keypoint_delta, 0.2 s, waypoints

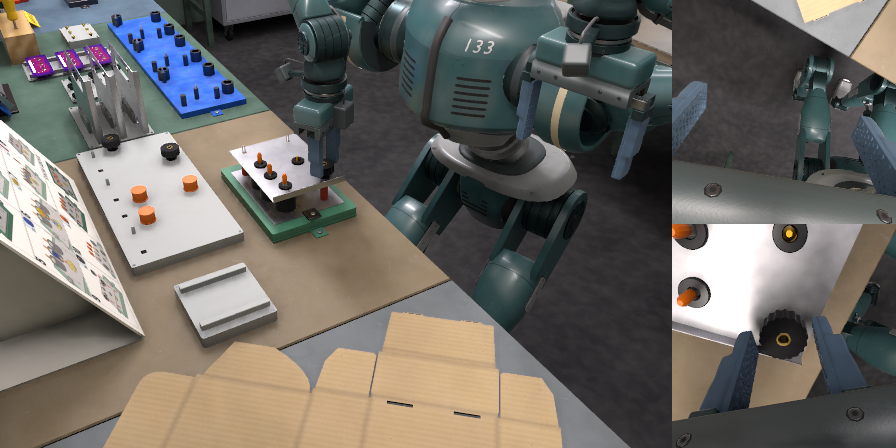R -16 564 929, 0 100 0, 48 0 88, 42. L 268 374 652, 0 100 0, -70 0 71, 110. Base. Camera 657, 0 60 80, 100 0 0

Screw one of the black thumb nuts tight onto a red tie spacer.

R500501501525500492473500507 L500500500 B500500500
